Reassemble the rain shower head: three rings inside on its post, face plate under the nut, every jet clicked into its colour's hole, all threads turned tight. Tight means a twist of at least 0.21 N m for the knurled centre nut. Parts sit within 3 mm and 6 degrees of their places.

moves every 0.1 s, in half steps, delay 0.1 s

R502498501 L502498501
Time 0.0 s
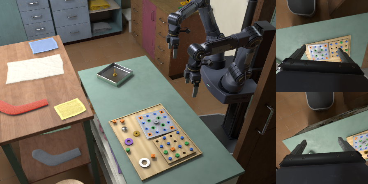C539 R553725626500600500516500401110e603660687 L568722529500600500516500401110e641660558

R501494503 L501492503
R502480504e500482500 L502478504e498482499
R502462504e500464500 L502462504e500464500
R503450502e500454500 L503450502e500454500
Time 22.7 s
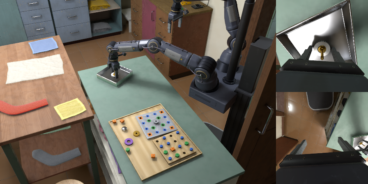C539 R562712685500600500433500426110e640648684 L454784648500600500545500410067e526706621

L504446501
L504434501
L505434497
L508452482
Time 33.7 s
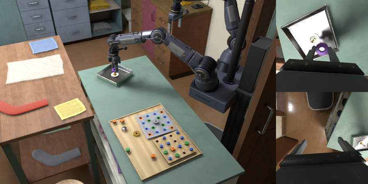C539 R562712685500600500433500426110e640648684 L456766637499600500545501411044e530688617

hold
L503498499
hold
L504498501
L503498509
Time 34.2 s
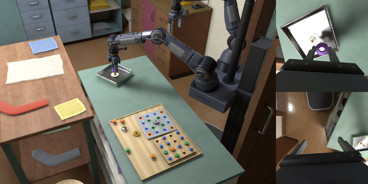C539 R562712685500600500433500426110e640648684 L456766637499600500545501411044e530688617

L502500520
L498502537
L494508549
L497522541
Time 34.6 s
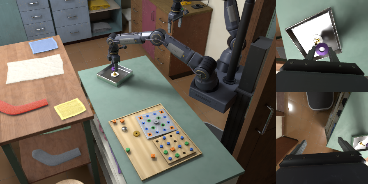C539 R562712685500600500433500426110e640648684 L455767644499600500545500410044e529694619

L501538523
L501548511
L501550503
L502538501
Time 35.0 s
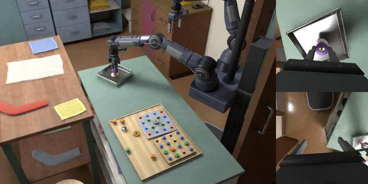C539 R562712685500600500433500426110e640648684 L454776648499600500545500411044e527701621

L504524499
L504516499
L503514499
L503510499
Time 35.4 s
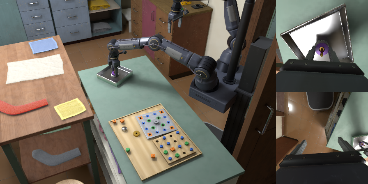C539 R562712685500600500433500426110e640648684 L454780648499600500545501410044e527702621

hold
hold
L504498499500500500513
hold
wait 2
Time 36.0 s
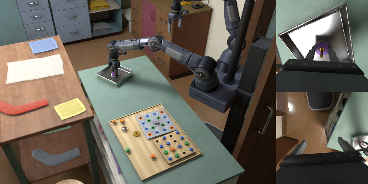C539 R562712685500600500433500426110e640648684 L454782648499600500545501411045e527703621

hold
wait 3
L503490499
L503482499
L503468499
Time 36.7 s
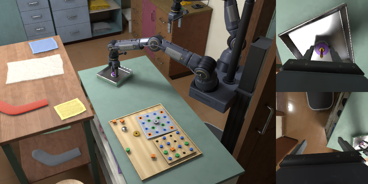C539 R562712685500600500433500426110e640648684 L454781648499600500545501411057e527702621

L504456499
L504446501
L505442497
L508458484
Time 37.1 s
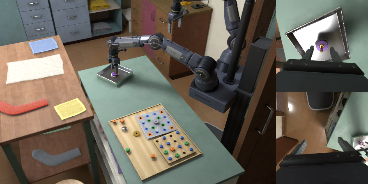C539 R562712685500600500433500426110e640648684 L454772648499600500545501411057e528698621

L511474466
L520488439
L526492418500500500495
L530494405e521438469
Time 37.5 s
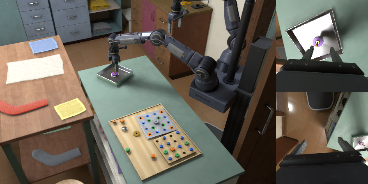C539 R562712685500600500433500426110e640648684 L457767638499600500545501411057e531685616

L532496399
L533498395
L533498391
L531498394
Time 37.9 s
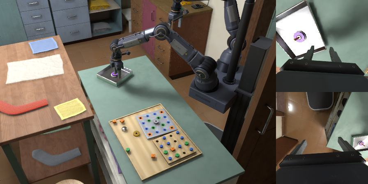C539 R562712685500600500433500426110e640648684 L463767617499600501545501410052e535674607

L531498396
L531498394
L533498395
L535496391
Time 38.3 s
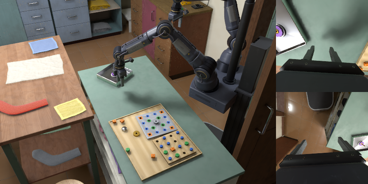C539 R562712685500600500433500426110e640648684 L469767595499600500545501410052e538667596

L533496395
L531498396
L531498396
L533498395
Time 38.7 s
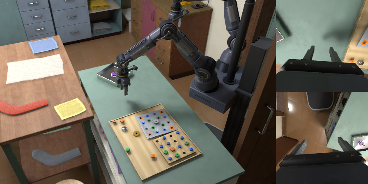C539 R562712685500600500433500426110e640648684 L476767573499600500545501410052e540664585

L534498393
L531498394
L532498393
L533498395
